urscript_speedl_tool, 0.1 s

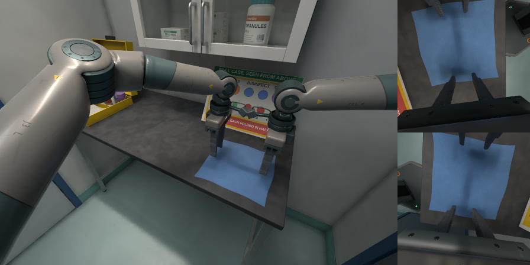R 233 428 386, 0 100 0, 47 0 88, 50. L 70 428 473, 0 100 0, -48 -1 -88, 50. Base. Head -2 36. Camera 478, 0 59 81, 100 0 0

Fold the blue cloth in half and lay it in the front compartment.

speedl(in_tool([-0.013, -0.001, 0.060, 0.00, 0.00, 0.00]), a=5) # right
rq_move(155) # right
speedl(in_tool([0.004, -0.012, 0.070, 0.00, 0.00, 0.00]), a=5) # left
rq_move(155) # left
set_base([0.000, 0.000, 0.00])
set_head([0.00, 0.00])
